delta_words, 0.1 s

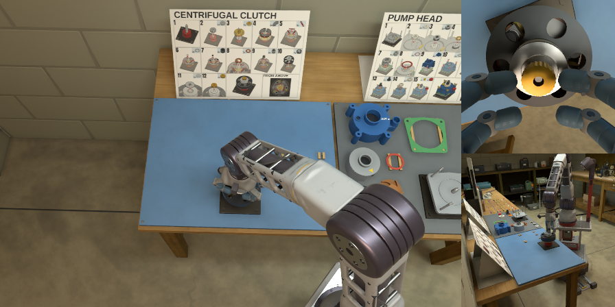R 23 1092 370, -2 100 0, 94 2 -33, 33, tips 18 -24 131, 18 25 131, -18 24 130, -18 -23 130. Base. Camera 1199, 0 92 40, 100 0 0

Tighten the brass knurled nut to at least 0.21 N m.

R right 9 near 1 tipaway 1 ccw 27 open 1t500500500i500500500m500500500r500500500
